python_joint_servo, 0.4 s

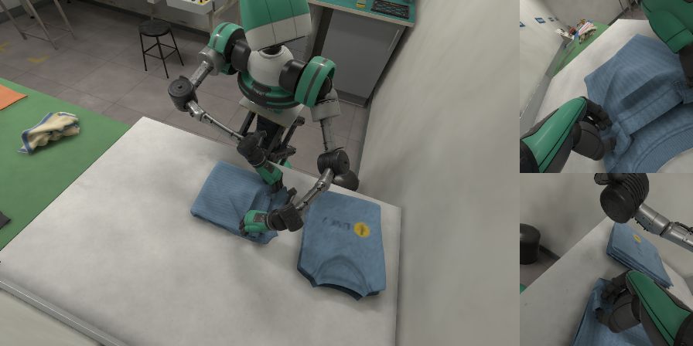R joints 87 3 -94 89 87 -49 -14, 357 219 32, -1 0 -100, -14 99 0, 20, tips 15 29 124, 21 64 125, 4 65 125, -13 65 122, -28 67 109. L joints 49 40 -21 78 80 -90 -64, 554 268 34, 0 -1 -100, -22 97 0, 20, tips 15 -29 124, 21 -64 125, 4 -64 125, -13 -65 122, -28 -67 110. Torso joints 208. Base. Camera 873 417 856, -53 -26 -81, -53 84 7
right.servo_j([1.525, 0.052, -1.636, 1.562, 1.513, -0.863, -0.248])
right.gripper.move(0.020)
right.move_thumb(0.015, 0.029, 0.124)
right.move_index(0.021, 0.064, 0.125)
right.move_middle(0.004, 0.065, 0.125)
right.move_ring(-0.013, 0.065, 0.122)
right.move_little(-0.028, 0.067, 0.109)
left.servo_j([0.848, 0.695, -0.374, 1.361, 1.404, -1.576, -1.110])
left.gripper.move(0.020)
left.move_thumb(0.015, -0.029, 0.124)
left.move_index(0.021, -0.064, 0.125)
left.move_middle(0.004, -0.064, 0.125)
left.move_ring(-0.013, -0.065, 0.122)
left.move_little(-0.028, -0.067, 0.110)
torso.move(0.208)
base.move(0.000, 0.000, 0.000)

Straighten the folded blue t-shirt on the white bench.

right.servo_j([1.510, 0.048, -1.645, 1.549, 1.505, -0.854, -0.258])
left.servo_j([0.842, 0.691, -0.376, 1.350, 1.401, -1.566, -1.123])
